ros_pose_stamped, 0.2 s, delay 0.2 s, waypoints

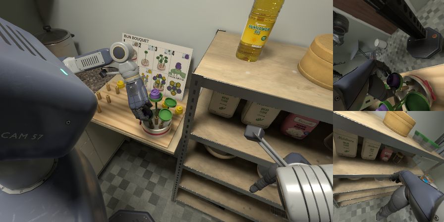R 421 -241 285, 9 14 -99, 98 -18 7, 96, tips 15 -12 123, 21 106 124, 4 106 125, -13 107 122, -28 104 102. L 360 212 194, 43 -9 -90, 61 77 21, 40, tips 15 -21 124, 23 -76 125, 7 -76 125, -10 -42 59, -21 -40 54. Base. Camera 97 -196 699, 47 50 -72, 75 -66 3
right_pose: {position: {x: 0.4214, y: -0.2412, z: 0.2853}, orientation: {x: -0.763, y: -0.640, z: -0.082, w: 0.026}}
right_gripper: {position: 0.0960}
right_thumb: {thumb_x: 0.0150, thumb_y: -0.0121, thumb_z: 0.1231}
right_index: {index_x: 0.0211, index_y: 0.1056, index_z: 0.1242}
right_middle: {middle_x: 0.0040, middle_y: 0.1063, middle_z: 0.1253}
right_ring: {ring_x: -0.0125, ring_y: 0.1067, ring_z: 0.1216}
right_little: {little_x: -0.0281, little_y: 0.1044, little_z: 0.1022}
left_pose: {position: {x: 0.3603, y: 0.2118, z: 0.1939}, orientation: {x: 0.340, y: 0.913, z: 0.035, w: 0.222}}
left_gripper: {position: 0.0401}
left_thumb: {thumb_x: 0.0151, thumb_y: -0.0208, thumb_z: 0.1239}
left_index: {index_x: 0.0234, index_y: -0.0762, index_z: 0.1252}
left_middle: {middle_x: 0.0067, middle_y: -0.0755, middle_z: 0.1246}
left_ring: {ring_x: -0.0102, ring_y: -0.0418, ring_z: 0.0590}
left_little: {little_x: -0.0212, little_y: -0.0402, little_z: 0.0538}
base: {forward: 0.0000, left: 0.0000, turn_left: 0.000}

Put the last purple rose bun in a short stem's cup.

right_pose: {position: {x: 0.4215, y: -0.2408, z: 0.2851}, orientation: {x: -0.764, y: -0.639, z: -0.082, w: 0.025}}
right_thumb: {thumb_x: 0.0149, thumb_y: -0.0120, thumb_z: 0.1231}
left_pose: {position: {x: 0.3596, y: 0.2118, z: 0.1982}, orientation: {x: 0.340, y: 0.913, z: 0.035, w: 0.222}}
left_gripper: {position: 0.0495}
left_thumb: {thumb_x: 0.0150, thumb_y: -0.0139, thumb_z: 0.1239}
left_index: {index_x: 0.0234, index_y: -0.0799, index_z: 0.1252}
left_middle: {middle_x: 0.0067, middle_y: -0.0798, middle_z: 0.1246}
left_ring: {ring_x: -0.0102, ring_y: -0.0418, ring_z: 0.0620}
left_little: {little_x: -0.0212, little_y: -0.0402, little_z: 0.0568}
base: {forward: -0.0003, left: 0.0001, turn_left: 0.000}
